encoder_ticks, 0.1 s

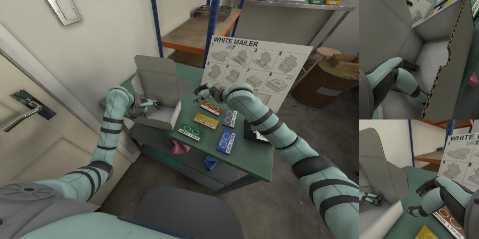R joints 53 29 -38 100 60 -63 89, 546 41 121, -3 75 -67, 100 8 4, 40, tips 13 13 104, 18 66 105, 4 66 105. L joints 24 22 9 108 75 -109 12, 498 264 12, 4 -1 -100, -83 56 -4, 81, tips 12 12 103, 18 -88 105, 3 -89 104. Torso joints 235. Base. Camera 135 16 501, 57 15 -81, 21 -98 -3
2654,2373,1618,3190,2728,1328,3062,40,13,13,104,18,66,105,4,66,105,2318,2293,2154,3282,2903,804,2183,81,12,12,103,18,-88,105,3,-89,104,235,0,0,2048

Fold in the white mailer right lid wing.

2661,2367,1617,3177,2729,1331,3058,40,13,13,104,18,66,105,4,65,105,2313,2287,2152,3264,2894,815,2164,81,14,9,104,18,-89,105,5,-91,106,234,0,0,2048
